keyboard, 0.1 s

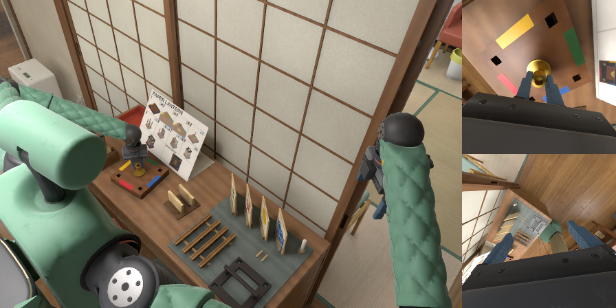R 372 712 570, 0 100 0, 9 0 -100, 110. L -398 1308 1190, 0 100 0, 98 0 20, 27. Camera 1392, 3 71 70, 100 -4 0

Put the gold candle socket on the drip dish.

L> f2 x26
